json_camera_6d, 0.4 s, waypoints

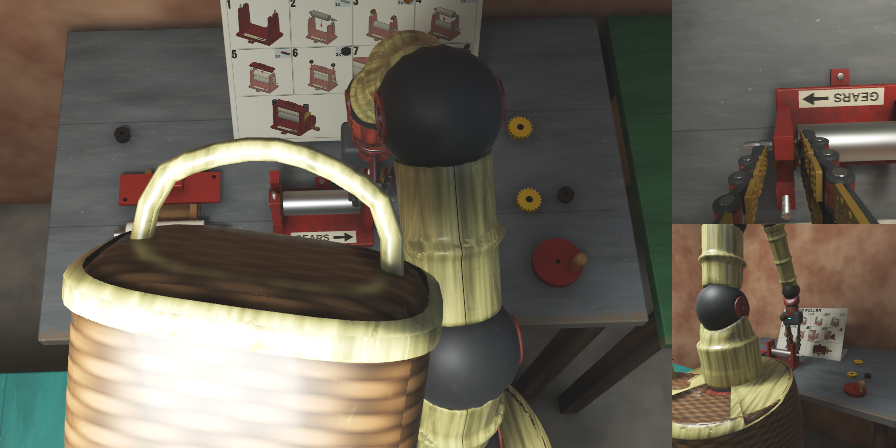R 54 -56 1431, 0 39 92, -100 3 -2, 30. Base. Camera 1414, 0 -39 -92
{"arm": {"position": [0.054, -0.056, 1.431], "rotation": [0.037, 0.919, -0.392, -0.999, 0.034, -0.015], "gripper": 0.030}, "base": [0.000, 0.000, 0.000]}

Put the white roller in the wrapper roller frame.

{"arm": {"position": [0.045, -0.072, 1.369], "rotation": [0.142, 0.938, -0.317, -0.989, 0.151, 0.005], "gripper": 0.051}, "base": [0.000, 0.000, 0.000]}
